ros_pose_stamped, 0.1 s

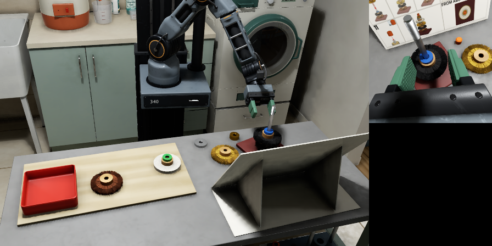R 474 320 143, 90 1 -43, 1 -100 1, 56. Camera 1489 -114 814, -82 12 -57, 12 99 4
pose: {position: {x: 0.4739, y: 0.3201, z: 0.1433}, orientation: {x: -0.845, y: -0.005, z: -0.535, w: 0.000}}
gripper: {position: 0.0562}

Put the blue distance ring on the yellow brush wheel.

pose: {position: {x: 0.5048, y: 0.3344, z: 0.1294}, orientation: {x: -0.845, y: -0.011, z: -0.535, w: 0.004}}
